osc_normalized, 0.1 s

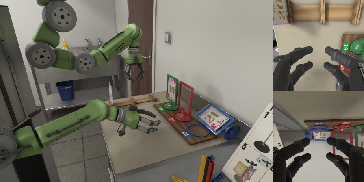R 473 164 120, 79 46 -41, -50 86 0, 33, tips 18 -24 146, 18 25 147, -18 24 147, -18 -24 146. L 326 452 214, 1 0 -100, 87 50 1, 23, tips 19 20 146, 18 -19 147, -18 -20 147, -18 19 147. Base. Camera 540 -463 541, -20 90 -40, 98 21 -2

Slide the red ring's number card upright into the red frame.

[0.000, 0.000, 0.000, 0.000, 0.000, 0.000, 0.49, 0.000, 0.000, 0.000, 0.000, 0.000, 0.000, 0.000, 0.000, 0.000, 0.000, 0.000, 0.000, -0.158, 0.026, -0.019, 0.000, 0.000, 0.000, 0.63, 0.000, 0.000, 0.000, 0.000, 0.000, 0.000, 0.000, 0.000, 0.000, 0.000, 0.000, 0.000, 0.000, 0.000, 0.000]
